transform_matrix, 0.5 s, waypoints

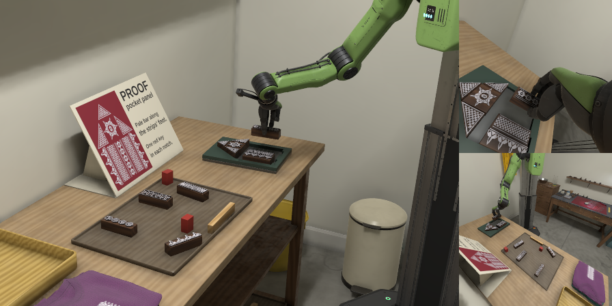R 315 -481 112, -5 -6 -100, -78 -63 7, 24, tips 15 27 124, 24 66 125, 6 66 125, -10 42 56. Base. Camera 1480 1157 854, -49 -78 -39, -86 52 3
matrix: 0.629 -0.776 -0.046 0.315 -0.777 -0.626 -0.061 -0.481 0.018 0.074 -0.997 0.112; gripper: 0.024; thumb: 0.015 0.027 0.124; index: 0.024 0.066 0.125; middle: 0.006 0.066 0.125; ring: -0.010 0.042 0.056
base: 0.000 0.000 0.000

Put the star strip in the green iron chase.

matrix: 0.629 -0.776 -0.049 0.318 -0.778 -0.626 -0.061 -0.480 0.017 0.076 -0.997 0.112; gripper: 0.010; thumb: 0.017 0.046 0.118; index: 0.023 0.056 0.123; middle: 0.006 0.058 0.121
base: -0.007 0.000 -0.010
